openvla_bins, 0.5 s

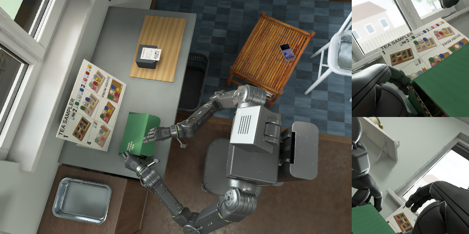R -131 113 1137, -78 27 56, -59 -3 -81, 42, tips 13 12 105, 20 66 105, 6 66 105, -8 33 55, -18 33 50. L -227 196 1200, -25 -19 95, 83 46 32, 38, tips 13 -16 104, 20 -66 105, 6 -67 105, -8 -34 54, -18 -33 49. Base. Camera 2095, -10 -29 -95

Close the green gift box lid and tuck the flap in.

127 129 129 128 127 129 132 128 128 128 128 128 128 128 128 128 128 128 128 128 128 128 128 128 128 128 128 128 123 128 128 128 128 128 128 128 128 128 128 128 128 128 128 128 128 128 128
